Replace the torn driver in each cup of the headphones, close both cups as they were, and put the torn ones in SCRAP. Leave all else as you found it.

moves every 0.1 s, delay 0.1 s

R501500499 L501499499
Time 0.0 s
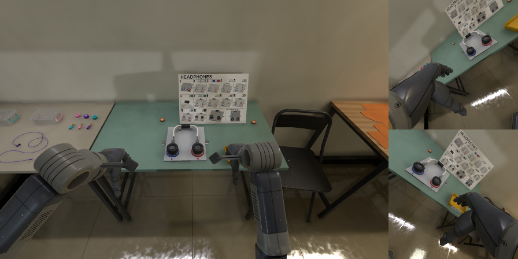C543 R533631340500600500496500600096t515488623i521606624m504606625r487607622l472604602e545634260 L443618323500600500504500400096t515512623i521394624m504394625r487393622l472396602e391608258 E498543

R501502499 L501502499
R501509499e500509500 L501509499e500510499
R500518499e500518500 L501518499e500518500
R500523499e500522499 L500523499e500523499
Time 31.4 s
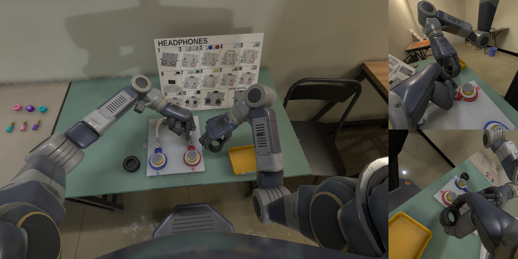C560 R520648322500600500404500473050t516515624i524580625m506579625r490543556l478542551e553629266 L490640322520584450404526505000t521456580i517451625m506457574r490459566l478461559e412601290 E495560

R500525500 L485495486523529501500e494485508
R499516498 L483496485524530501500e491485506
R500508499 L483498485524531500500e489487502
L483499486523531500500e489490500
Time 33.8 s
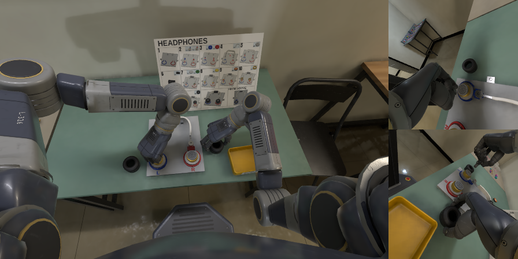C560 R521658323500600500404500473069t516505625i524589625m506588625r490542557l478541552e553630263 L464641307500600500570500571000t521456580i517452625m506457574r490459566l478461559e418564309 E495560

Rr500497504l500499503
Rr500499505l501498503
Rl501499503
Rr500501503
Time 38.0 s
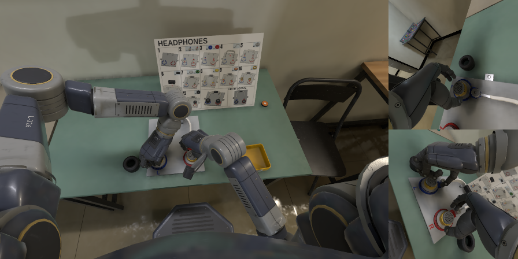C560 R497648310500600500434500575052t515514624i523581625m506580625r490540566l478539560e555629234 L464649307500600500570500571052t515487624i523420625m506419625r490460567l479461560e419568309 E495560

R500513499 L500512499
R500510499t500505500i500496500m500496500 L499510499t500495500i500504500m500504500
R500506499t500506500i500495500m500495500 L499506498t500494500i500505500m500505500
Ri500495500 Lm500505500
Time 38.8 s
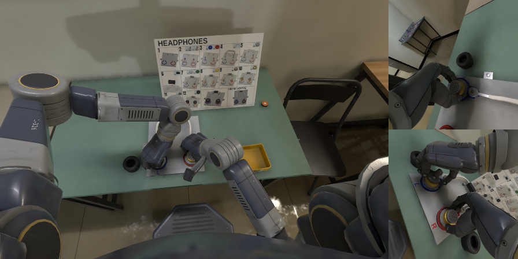C560 R497653310500600500434500575038t515520624i523573626m506573625r490540566l478539560e555629231 L464653307500600500570500571040t515483624i524427625m506428626r490460567l479461560e419571309 E495560

Rt501512498i500495499m500495499r500501498l501500498 Lt500492499i500502500m500503499r500500499l500500499
Rt502521495i499491498m500491497r500500497 L501499500t501482497i499506499m500507497r500500497l500500497
Rt502522494i499490497m500490496r500500497l501500497 Lt502480496i499509498m500509496l501500497
R500499499500497500500t502523494i499487497m500488496r500500497 L500500499500497500500r500500497e499498500
R500500499500480499500r500500497l501500498 L500500499500480500500t501485497r500500497l501499498e491502496
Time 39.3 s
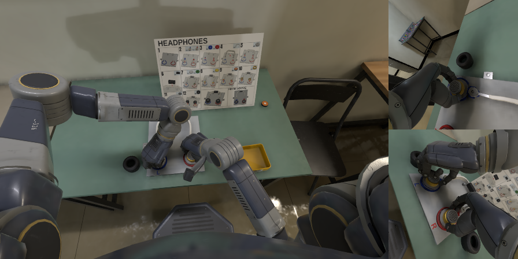C560 R497653310500600500433500574035t515522624i524572625m506573625r490540563l479539557e555629231 L464653307500600500570500572036t515479624i523428625m506429625r490460564l479461557e419571309 E495560

R500500499500461500500r500500497l501501498 L500500499500461500500t502483496m500510497r500500497l501499498
R499500499500450500500t499523494r500500497l500500498 L500500500501450499500t505481496i499509498m499512496r500500497l500500498e469513482
R499501499500445500500t498523494m500490497l500500498 L501500500501445499500t507478495i499510498m499514496r500500497l500500498
R499500499500444501500r500501497l500500498 L500501500500444500500t507478495l500500498e462512472
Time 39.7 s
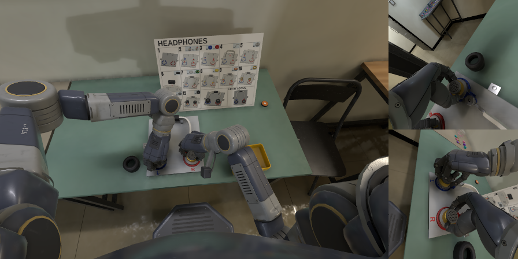C560 R497653310501600500403501525035t517522624i524571625m506572625r490540559l479540554e552631246 L464653307500600500518500598035t513479624i524429625m506429625r490460560l479460554e407576301 E495560

R500500499500444501500 L500501499500444500500i499511498m500512496r500499497l500499498
R500500499500443500500 L499501499500444500500t503477494l500499498e460510461
R500500499500443500500r499501499l500501499 L499501499500444500500
R500500499499451500500e499487549 L499501499500451500500e468507458
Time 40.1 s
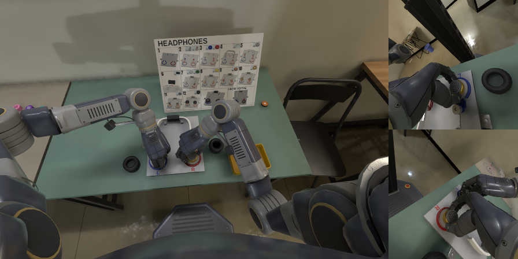C560 R496653310500600501417500444035t515522624i524571625m506572625r490541557l479540552e549629269 L464653307500600500438500579035t516479624i524429625m507430625r490459557l478459552e391580285 E495560

R500500499500460500500e510484545 L500501498501460500500r500499499l500499499
R500500500500466500500i498489498r500502499l500501499e516480544 L500501498501466500500
R500500500500466500500e515475545 L500501498500465500500
R500500499500460501500e510469549 L500501498500460500500m499511497r499498499
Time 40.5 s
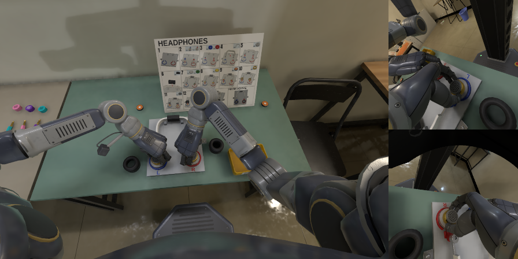C560 R496653310500600500464500407035t515522624i524572626m506572625r490543556l478541551e554620288 L464653307500600500404500529035t516479624i524429625m507430625r490458556l478458551e382581271 E495560

R500500499500456501500e502463549 L500501497501456501500e486502464
R500500499500456500500e494462543 L500501497501456501500e492513460
R500500499500458500500e488464536 L500502497500458500500e499524459
R500500499499459500500e484467529 L501502496500459500500
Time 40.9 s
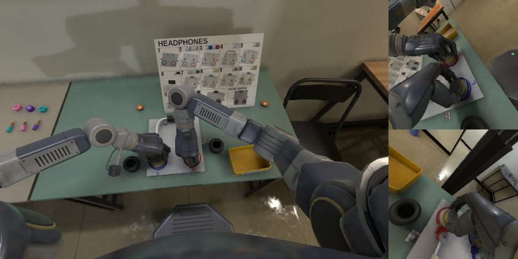C560 R497653310500600501528500404035t515522624i524572626m506572625r490543556l478542551e553605307 L464653307500600500406500465035t516479624i524429625m506430625r489457556l478458551e378586254 E495560

R500500499499458500500e481465526 L501502496500458501500
R500500499500457500500t501522494e480459525 L501502497500457501500t502479495
R500500499500468501500t500511498i499494499m500495499e484464519 L501501499500467501500t501490498i499505499m500505498e531541469
R501500499500485501500t500499500i500501500m500500501 L502501499500485501500t501500500i500499500m500500501
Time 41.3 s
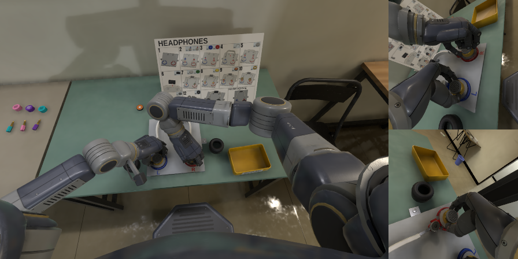C560 R497653310500600500579500438035t515522624i524572626m506572625r490543556l478542551e546589317 L464653307501600500444501417035t515479624i524429625m506430625r489457556l478458551e389605235 E495560

Rt500498500i500502500m500501500e497489505 L502501499t500501500i500498500m500498500
Rt500498500i500503500m500503500 Lt501502500i500497500m500497500
R500499499500512500500t500497500i500504500m500504499e502488505 L501500498500513501500t501503500i500496500m500496500
R500498499500530500500t500497500m500504500e510484507 L501499497500530501500
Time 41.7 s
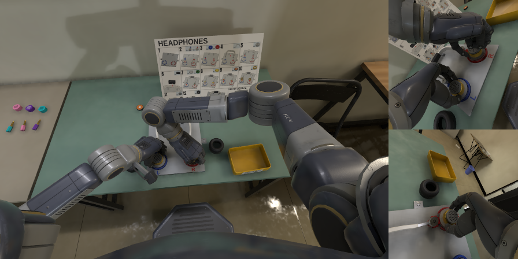C560 R497653310500600500582500442041t515519624i524575626m506575625r490543556l478542551e545584319 L464653307501600500448500415041t515482624i524426625m506427625r489457556l478458551e388603237 E495560

R501497500500540500500i500503500m500501500r500499501l500500501e521491504 L501498498500540501500m500497500
R502497500500541500500i500501500r500498503l500498504 L501497500500541500500m500498500r500501501l500501501e475438556
R502497499500540500500r500497504l500499503 L501496501500539499500r500501502e489449549
R501498499500539501500r500499506l501498505 L501496500500539499500r500502504l501501504e500470539
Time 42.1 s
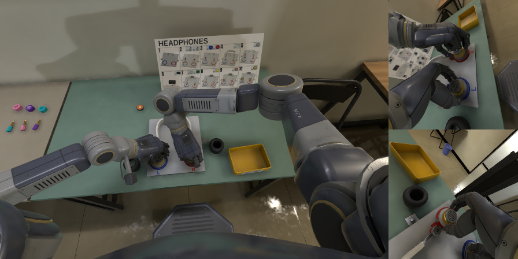C560 R497652310501600500537500407046t515516624i524578626m506577625r490541558l478540553e556584319 L464653307499600500410499457046t515484624i524424625m506423626r490457556l478459551e377579258 E495560

R501499498500541501500m500501500l501500503 L502497499500542500500i500499500l501501503e508492532
R501499499500544500500r500500502l500500503e539519482 L502498498500544499500t500499500r500501507l501501505
R501499499500547500500r500500502l500500502 L502499498500548499500l500500503
R501500499500552500500r500500502e546520471 L501500498500553500500r500501505l500500503e525503544
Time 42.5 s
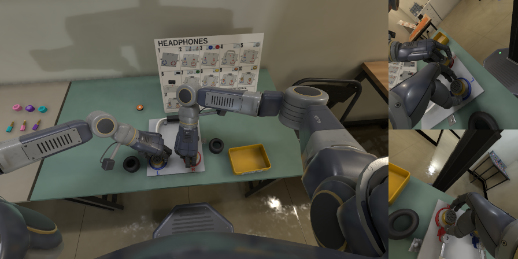C560 R497652310500600500474500403046t515516624i524578626m506577625r490541563l478540557e573591312 L464652307500600500402500518046t516484624i524423625m506423626r490459563l478460556e382578272 E495560

R502500499500555500500r500500502 L501500499500556500500r500500502
R502500499500556500500r500500502l501500501e543516462 L501499499500556500500e536494548
R501499499500555500500 L501499499500554500500l501500501
R500499499500553500500 L500500499500553500500e539491539
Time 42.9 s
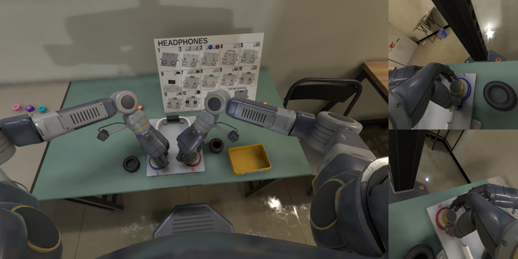C560 R497652310501600500411501454046t515516624i524578626m506578625r490540566l479540559e591598296 L464652307500600500447500585046t516484624i524423625m506423626r490460566l478460558e396577292 E495560

R499500498500551500500 L500501499500551500500l500501501
R499500498500549500500e505528457 L500501499500549501500l500501501e537489528
R500501499501549500500l500499500 L500501499500549500500
R500502499501549500500 L499502499500549500500e532489519
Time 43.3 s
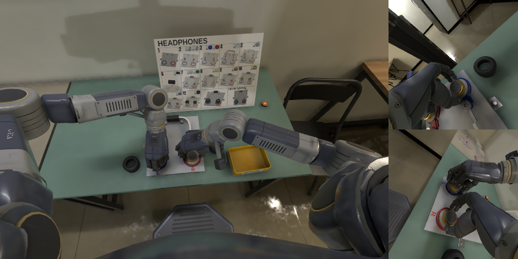C560 R497652310500600499404500527046t515516624i524578626m506578625r490541566l479540559e594610277 L464652307500600500521500598046t516484624i524423625m506423626r490459566l478461559e411573304 E495560

R500503500500548499500t500503500i500496500m500498500 L500503498500547500500t499498500i500502500m501503499
R500502501500533499500t500505500i500494500m500495500 L500502499500532500500t499495500i500505500m501506499
R501501500501514499500i500494499 L499501500500513500500m500505500
R501502500t500504500i500493500m500495500 L499500500t500496500i500505500m500505500
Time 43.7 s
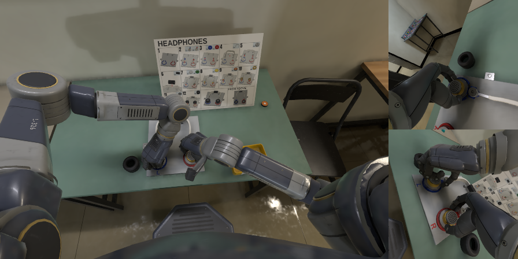C560 R496653310499600500434499575040t515519624i524573626m506574625r490540566l479539559e586621264 L464653307500600500570500571039t515481624i524426625m507427625r490459566l478461559e419570309 E495560

Rt500499500i500498500m500495500 Lt501498500i499501500m500501500
R501501499500499499500t500506499i499497499m500498499 L500500499501498500500t501489498i499504499m500504498r500500498l501500499
R501501498500497499500t501516497i499493498m500495498r500500497l501501498 L500500499501497500500t502480495i499508498m500508497r500500497l501500497
R501502498499481499500t502524494i498489497m500491497 L500500499500482500500t502477494i499510498m500510497e493502497
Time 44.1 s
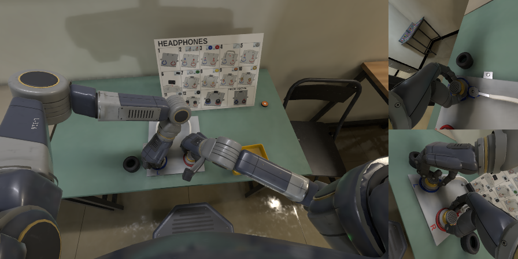C560 R496653310500600501434500575037t515520624i524572626m506572625r490540566l479539559e586620264 L464653307500600500570500572037t514479624i524427625m506428625r490459565l479461559e419570309 E495560

R501502498499462500500i499488497r500500497l501500497 L500500499500463500500t502480495i499509498m500509497r500500497l501500497
R501502499500453500500t501522494i498487497m499489497r500500497l500500498 L500501500500453500500t502485497i499508499m500508498r500500497e471511484
R501502500500451500500r500500497l500500498e519456553 L500501500500451500500l501499498
R501502500500450500500r500500497l500500498 L499501499500451500500t503482496i498510498m500510497r500500497l500500498
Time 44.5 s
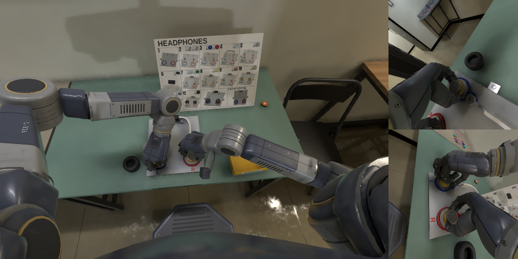C560 R496653310501600500404501529035t516522624i524572625m506572625r490540562l479539556e596605283 L464653307500600500522500597035t514478624i525427625m506428625r490460561l479461555e409574303 E495560

R500502501500450500500e492469545 L499501499500450499500t503479495i498511498m499511497l500500498e464511471
R500502501500449500500i499487497m501489497r500501497l501501498 L500501499500449499500t503478495m499512497r500499497l500500498
R500502500499446501500 L500501499500446500500i498511498l500499498e462509461
R500502500499444501500t500522494r500501498l500501498 L500501499500445500500m500511497r500499498
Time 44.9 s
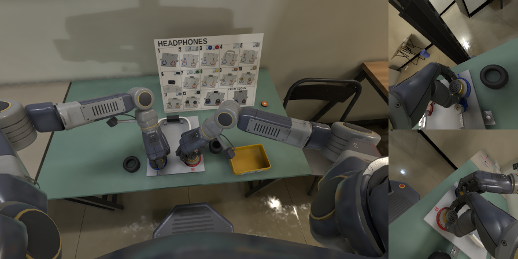C560 R497653310501600501410501455035t516522624i524572625m506572625r490541559l479540553e588595301 L464653307500600500449500586035t514478624i524428625m506429625r490459558l479460553e393578288 E495560

R500501500500443500500 L500501499500444500500e466505452
R500501500500444500500r499501498l500501499 L500501499501445500500
R500502499500449500500 L500501499501450500500r500499499l500499499e477498459
R500502499500454500500e455486520 L500501499501455500500
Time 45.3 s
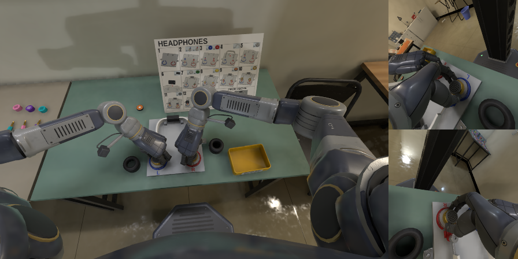C560 R497653310500600500472500404035t516522624i525571625m506572625r490542557l479541552e569589315 L464653307499600500402499520035t515478624i524428625m506429625r490459557l478460552e380579269 E495560

R500501499499456500500 L500502498500458500500e489503468
R500502499499458500500 L500502498500460500500e495519463
R500502499500460500500 L501502498501461500500
R500501499501460500500 L501502498501460500500e513547453
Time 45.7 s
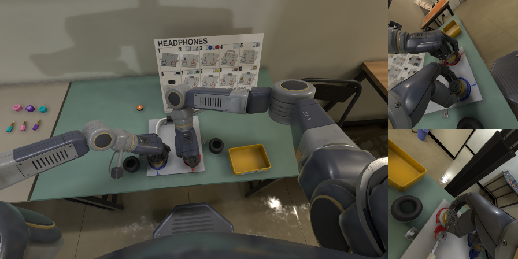C560 R497653310500600500535500406035t516522624i525571625m506572625r490542556l479542552e554583320 L464653307500600499409500459035t515478624i524428625m506429625r490458556l478459551e378585254 E495560

R500502499500458500500e469488504 L501502498500459501500e524556451
R500502499500459500500 L501502499500460501500
R500502499500474500500 L501501500501474501500
hold
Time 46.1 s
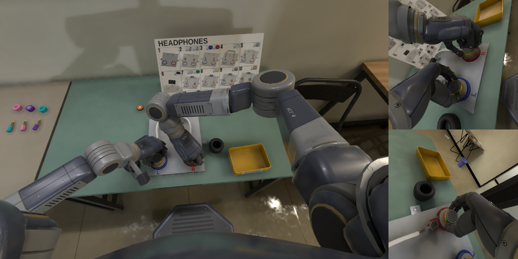C560 R497653311500600500580500440034t516522624i525571625m506571625r490542556l479542552e544579321 L464653307501600500447500415035t514479624i524428625m506429625r490458556l478459551e389605236 E495560

L501502500500499501500
hold
Rt500517496i498491498m500492498r500501499 Lt502483496i499508498m500508497r500499500
R500501499500499500500t500506499i499497499m500497499r500501500 L501501499t501494499i500503499m500503499
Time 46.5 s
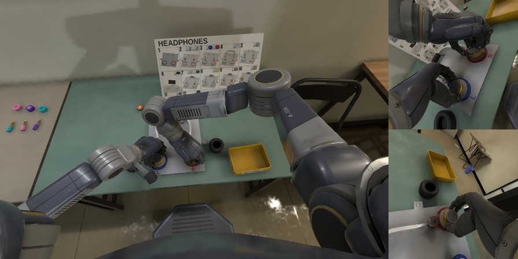C560 R497653311500600500582500443035t516522624i525571625m506572625r490542556l479542551e543579321 L464653307500600500450500413035t514479624i524429625m506430625r490458556l478459551e389605236 E495560

Rt500499500i500501500m500501500r500499500 Lt500501500i500499500m500499500r500501500
Rt500498500i500502500m500502500r500499500 Lt500502500i500498500m500498500r500501500
R501501499500503500500t500497500i500503500m500503500 L501500499500504500500t500502500i500496500m500497500
R501500499500518500500t500497500i500503500m500503500 L501500498500519500500t500503500i500496500m500496500
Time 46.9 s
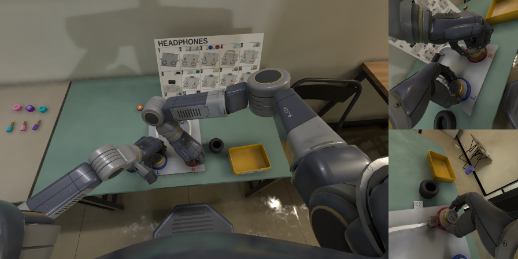C560 R497653310500600500582500442040t516519624i525574625m506574625r490542556l479542551e543579321 L464653307500600499448500414040t514482624i524426625m506427625r490458556l478459551e389605237 E495560

R501498499500533500500t500497500e520506499 L501499498500534501500t501503500i500496500m500495500r500500503l500501501
R501497500500540500500r500500501l500499501 L501497499501540500500t501502500r500501504l501502505
R501498500500539500500t499499500m500501500r500498503l500498504 L501496500501539499500t501500500i500499500m501499500r500501508l500501504
R501498499500537501500i499501500r500499506l500499503e529509495 L501497500501536500500l500501503e494450549
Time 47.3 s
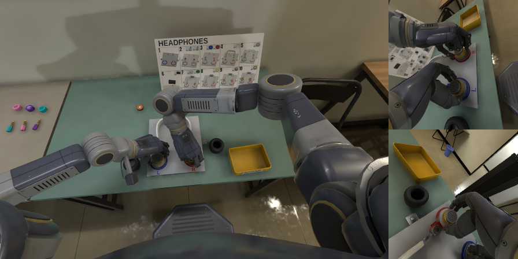C560 R497652310500600500540500408045t516516624i525576625m506577625r490541558l478540553e554583319 L464652307500600500411500454047t515484624i524422625m506422625r491459561l479460555e377580256 E495560

R501498498500536501500 L501498500500536500500l500501504e504478534
R501498498500539500500r500500503l501498503 L502498499500539500500r500500502e510508520
R501499499500542500500r500500502l501498503 L502498498500543499500l501500503
R501500499500546500500r500500502 L502499498499547499500
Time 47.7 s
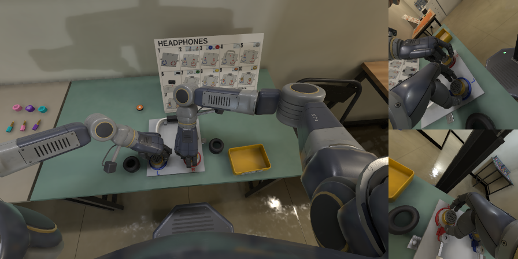C560 R497652310500600500482500402046t515516624i524577625m506577625r490540563l479538557e569588315 L464652307499600500401499510046t515484624i524422625m507423625r491460565l479461558e380578268 E495560

R501500500500551500500r500500502l500500502e546515474 L501500499500552500500
R502500500500555500500r500500502 L502500499500556500500l500500501
R502500499500556500500l500501501e544512465 L501499499500556500500e536494549
R501499498500554500500r500500501l500501501 L501499498500554500500
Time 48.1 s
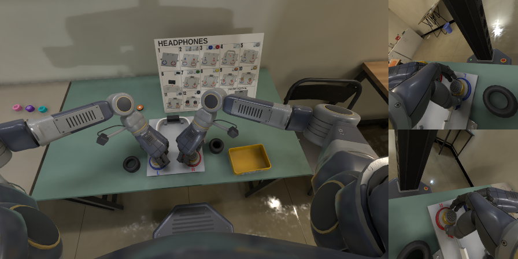C560 R497652310500600500417500445046t515516624i524577625m506577625r490540565l478538559e588594302 L464652307500600500439500579046t515484624i524422625m507423625r491460566l479461560e392578287 E495560

R500499498500550500500 L500500498500550500500e536491537
R500500498500547500500 L499501499500548500500e536488533
R499501498500547500500e508527462 L499501500501548501500e537484530
R499501499500548500500 L500501499501548500500e535485525
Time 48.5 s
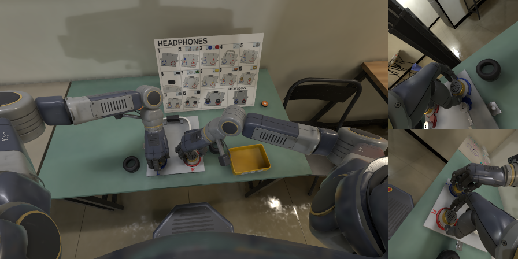C560 R497652310500600499401500514046t515516624i524577625m506577625r490540566l478539560e597601287 L464652307500600500509500600046t515484624i524422625m507423625r491460566l479461560e407573302 E495560

R500501500501549499500 L500501499500548500500
R500502500501550499500m500499500 L500502499500548501500t500499500i500501500e531491516
R500502500501538500500t500505500i500495500m500495500 L500502499500536500500t500495500i500505500m500505500
R501502500500518499500 L499501499500517500500
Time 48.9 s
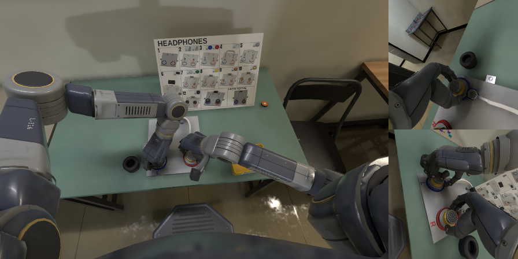C560 R496652310499600500432499573043t515517624i524576625m506575625r490540566l478539560e588618268 L464653307500600500568500573043t515482624i524424625m507424625r491460566l479461560e419569309 E495560

R501502500i500495500m500495500 L499501500t500495500i500505500m500505500
Rt500499500i500496500m501500500 L500501500500499500500t500501500i499500500m499500500
R500501499500498499500t500504500i500499500m500498500 L500500499500498500500t501493499i499503499m500503499r500500499l500500499
Rt501513498i499496499m500495498r500500498l501500498 L500500499500498500500t501485497i499507499m500506498r500500497l501500497
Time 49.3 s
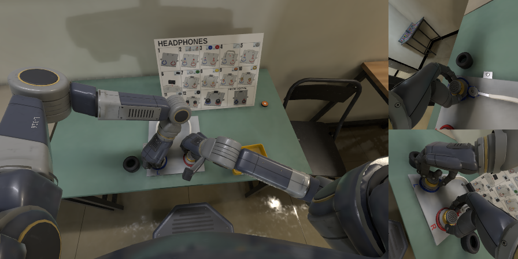C560 R496653310500600500434500575039t515519624i524572625m507573625r490540566l478539560e587619267 L464653307500600500570500571039t515480624i524426625m506427625r491460566l479461560e420569309 E495560

R501502499500486500500t501520496i499492498m499491497r500500497 L500500499500486500500t502480495i499510498m500509497e493502497
R501502498500466500500t501520495r500500497l501501497 L500500499500466500500r499500497l501499497
R501502499500454500500t501520495i499490498m500490497r500500497e528457547 L500501499500454500500t502481496i499511498m500509498r499500497l501500497e473510486
R500502500500452500500t500519496r500500497l501500498 L499501499500452500500r500500497l500500498
